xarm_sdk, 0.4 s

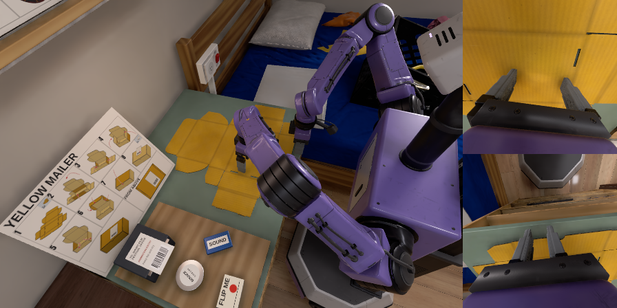R 329 -105 34, 1 1 -100, -15 99 1, 30. L 489 4 15, 5 0 -100, 5 100 0, 90. Base. Camera 249 468 751, 33 -50 -80, -89 -44 -10
right.set_servo_cartesian([329.3, -105.3, 33.5, 179.3, 0.5, -171.2])
right.set_gripper_position(272)
left.set_servo_cartesian([488.7, 3.7, 15.2, 179.9, 3.0, 177.3])
left.set_gripper_position(809)
base.move(0.0, 0.0, 0.0)

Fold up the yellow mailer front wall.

right.set_servo_cartesian([331.1, -105.8, 28.2, 179.0, 0.2, -171.1])
left.set_servo_cartesian([487.6, 4.1, -3.7, 178.6, 2.7, 177.3])
left.set_gripper_position(814)
base.move(0.2, 0.0, 0.0)
